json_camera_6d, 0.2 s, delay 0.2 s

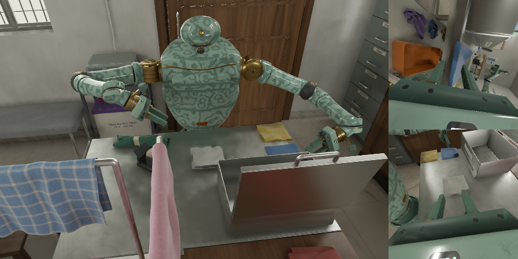R -117 -36 1024, 84 47 28, 3 47 -88, 40. L 484 99 1114, -83 56 0, -47 -69 -54, 40. Base. Camera 769, -3 -81 -59
{"right": {"position": [-0.117, -0.036, 1.024], "rotation": [0.549, -0.743, -0.383, 0.028, 0.474, -0.880], "gripper": 0.040}, "left": {"position": [0.484, 0.099, 1.114], "rotation": [0.300, 0.453, -0.839, -0.470, -0.695, -0.544], "gripper": 0.040}, "base": [0.000, 0.000, 0.000]}

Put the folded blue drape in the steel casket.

{"right": {"position": [-0.117, -0.036, 1.024], "rotation": [0.549, -0.743, -0.383, 0.028, 0.474, -0.880], "gripper": 0.040}, "left": {"position": [0.461, 0.106, 1.119], "rotation": [0.300, 0.454, -0.839, -0.468, -0.696, -0.545], "gripper": 0.037}, "base": [0.000, 0.000, 0.000]}
